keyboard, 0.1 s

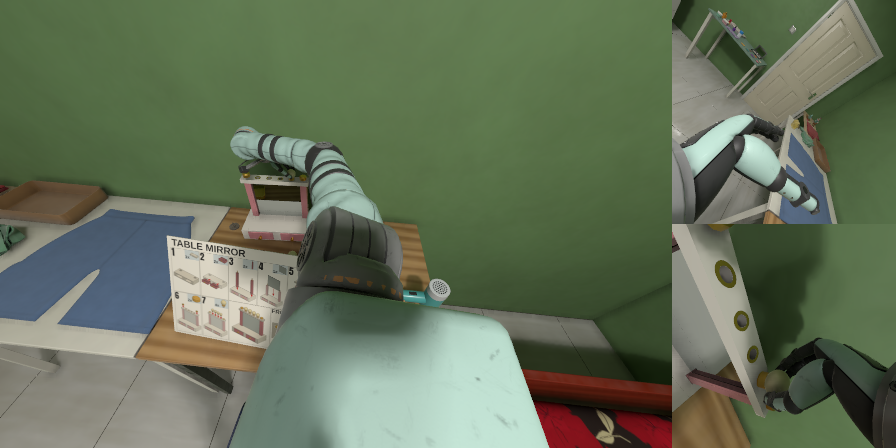R -145 457 711, 60 80 -4, 3 3 100, 25, tips 13 19 105, 18 57 105, 4 56 105. L -405 359 -122, -32 -1 95, 91 -29 31, 81, tips 13 10 103, 18 -89 104, 3 -89 105. Base. Head -80 45. Camera 722, 3 71 71, 100 -5 0

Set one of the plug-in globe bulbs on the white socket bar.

R> x14
